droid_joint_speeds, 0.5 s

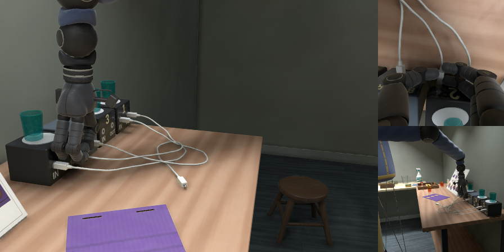R joints 88 -15 -110 69 -69 2 49, 714 354 39, 6 3 -100, -60 80 -1, 4, tips 0 -15 158, 15 10 159, -15 13 160. Torso joints 760. Camera 11 694 365, 68 -66 -31, -69 -72 2

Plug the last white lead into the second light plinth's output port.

[0.00, 0.01, 0.01, 0.04, 0.00, -0.01, 0.01, 1.00, 0.000, -0.020, 0.013, 0.000, 0.021, 0.010, 0.000, 0.019, 0.010, 0.000]
